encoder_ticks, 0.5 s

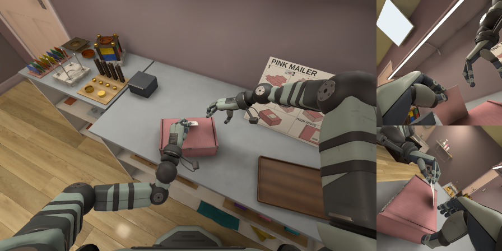R joints 108 15 4 70 -47 -29 -58, 567 -121 141, -3 22 -98, 30 93 20, 63, tips 13 3 104, 17 80 107, 4 77 105, -11 78 102. L joints 37 24 86 101 -71 24 -136, 524 1 156, 78 -41 -47, -57 -14 -81, 0, tips 12 -35 104, 19 -43 106, 6 -44 104, -8 -37 47. Torso joints 767. Base. Head 0 54. Camera 128 -1 710, 58 0 -81, 0 -100 0
3281,2224,2098,2849,1517,1722,1389,63,13,3,104,17,80,107,4,77,105,-11,78,102,2474,2320,3028,3193,1236,2326,500,0,12,-35,104,19,-43,106,6,-44,104,-8,-37,47,767,0,0,2048,2048,2667

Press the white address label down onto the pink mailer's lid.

3266,2207,2114,2828,1527,1725,1403,54,13,11,104,17,87,105,4,67,105,-11,68,102,2440,2307,3002,3153,1208,2285,513,1,15,-53,96,17,-32,101,5,-36,100,-8,-37,46,767,0,0,2048,2048,2667
